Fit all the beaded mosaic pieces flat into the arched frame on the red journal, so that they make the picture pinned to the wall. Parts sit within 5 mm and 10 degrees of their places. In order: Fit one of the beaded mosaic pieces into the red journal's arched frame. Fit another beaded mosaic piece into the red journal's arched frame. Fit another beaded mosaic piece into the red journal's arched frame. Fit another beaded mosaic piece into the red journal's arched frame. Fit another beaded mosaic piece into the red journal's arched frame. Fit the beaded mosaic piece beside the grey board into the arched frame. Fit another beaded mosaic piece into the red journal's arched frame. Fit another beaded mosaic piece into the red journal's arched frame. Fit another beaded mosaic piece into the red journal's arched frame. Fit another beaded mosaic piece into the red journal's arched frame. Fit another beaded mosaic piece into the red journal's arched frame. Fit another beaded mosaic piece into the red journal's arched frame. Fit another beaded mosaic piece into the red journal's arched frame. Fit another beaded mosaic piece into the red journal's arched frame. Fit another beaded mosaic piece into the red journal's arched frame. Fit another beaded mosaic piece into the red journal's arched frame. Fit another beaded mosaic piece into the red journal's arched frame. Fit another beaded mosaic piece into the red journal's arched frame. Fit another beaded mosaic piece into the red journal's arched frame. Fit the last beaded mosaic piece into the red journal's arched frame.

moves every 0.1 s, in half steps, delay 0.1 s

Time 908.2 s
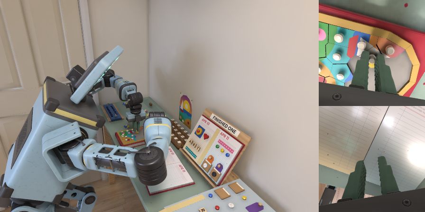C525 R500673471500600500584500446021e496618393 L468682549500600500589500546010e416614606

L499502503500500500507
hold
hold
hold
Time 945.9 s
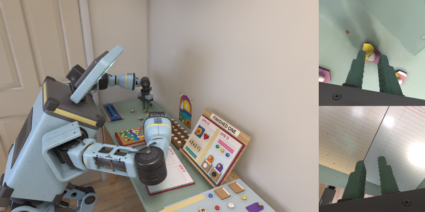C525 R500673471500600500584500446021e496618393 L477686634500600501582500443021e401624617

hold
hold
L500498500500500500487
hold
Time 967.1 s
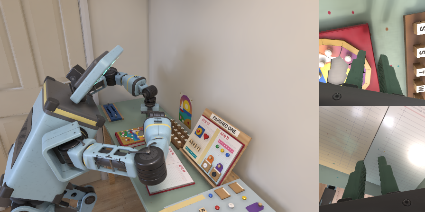C525 R500673471500600500584500446021e496618393 L490675565500600506600500501021e423609599

L551500620511540499500e499512503
L551500620512540496500e503514501
L549500617512540496500
L547498609511540494500
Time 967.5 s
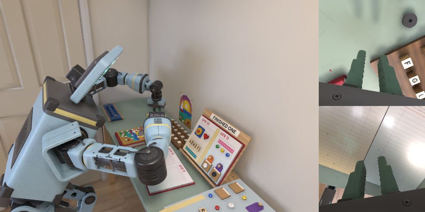C525 R500673471500600500584500446021e496618393 L502674594505599514595500467021e423613600

L540506592509536495500
L532518569509530495500
L521526543507520496500
L511522521503510496500
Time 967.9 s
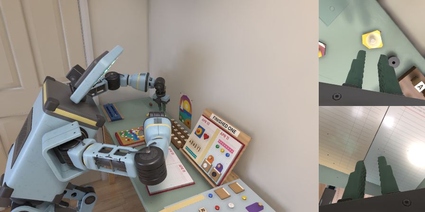C525 R500673471500600500584500446021e496618393 L509676612511598518585500447021e426617599

L506516506
hold
hold
L500500500
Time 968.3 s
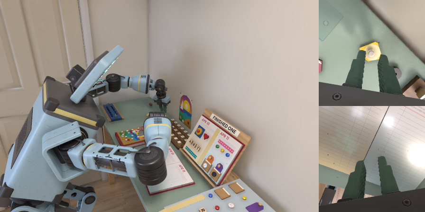C525 R500673471500600500584500446021e496618393 L511679614513597518582499443021e426620599

hold
L501504502
L501512502
L502520499499500503500
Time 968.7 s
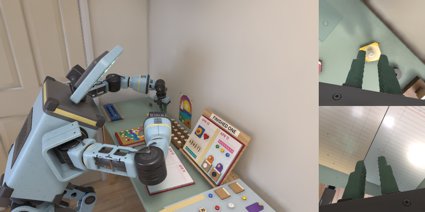C525 R500673471500600500584500446021e496618393 L511680615513597518582499443021e426620599

L502526499
L502526499
L500524500
L498518501
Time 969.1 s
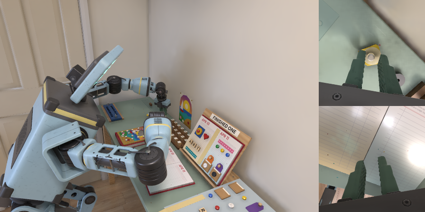C525 R500673471500600500584500446021e496618393 L511685615512598518582500443021e428623598

hold
L500500500
L502500499500500500487
hold
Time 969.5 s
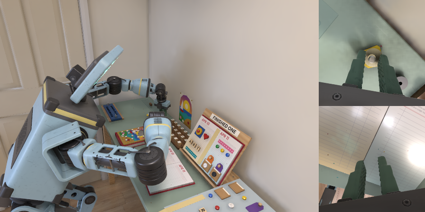C525 R500673471500600500584500446021e496618393 L511687615512598518582500443020e428624598

hold
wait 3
L500490500
L499478498
L497458495500498500500
